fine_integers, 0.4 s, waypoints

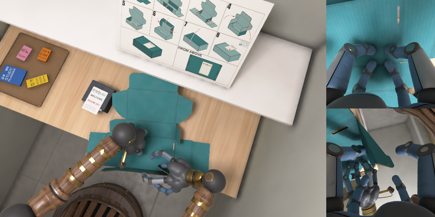R 529 -237 78, -17 74 -65, -55 48 69, 101, tips 0 -60 179, 60 0 179, 0 60 179, -60 0 179. L 616 -95 21, 0 0 -100, -79 61 0, 38, tips 0 29 179, 30 -1 179, 1 -29 179, -29 0 179. Base. Camera 573 -261 1134, 21 8 -97, 35 -94 0
52931,-23725,7761,-9078,26207,12706,10051,0,-6037,17870,5972,2,17859,2,5974,17859,-5985,19,17885,61633,-9540,2093,-13842,28187,-55,3834,0,2888,17861,2975,-119,17882,73,-2907,17885,-2895,-3,17875,0,0,0

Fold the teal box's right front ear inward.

56926,-28629,8761,-8717,26209,12712,10065,0,-5996,17866,6003,2,17865,2,6005,17865,-6011,14,17887,61193,-9351,659,-13821,28171,77,4439,0,3300,18164,3375,-319,18182,174,-3093,17981,-2898,92,17905,-8,9,3
